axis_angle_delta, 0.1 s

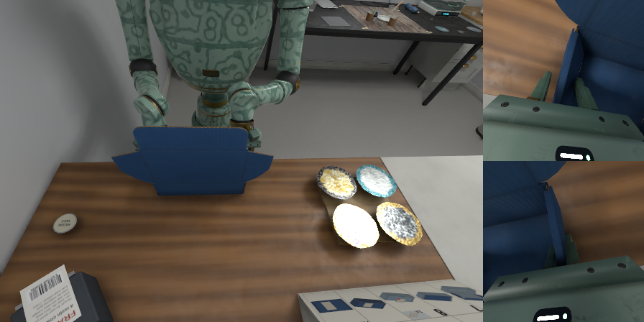R 475 -130 823, 47 4 -88, 9 -100 1, 9. L 449 115 847, 44 5 -90, 11 -99 0, 46. Base. Camera 854 72 1395, -61 7 -79, 0 100 8

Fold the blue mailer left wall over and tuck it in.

right position: 0.0 -0.1 -0.2; rotation: 0.28 -0.75 0.60 1.2; gripper: 0.0
left position: 0.0 0.4 -1.7; rotation: 0.36 -0.93 -0.01 1.4; gripper: 2.6
base: 0.0 0.0 0.0
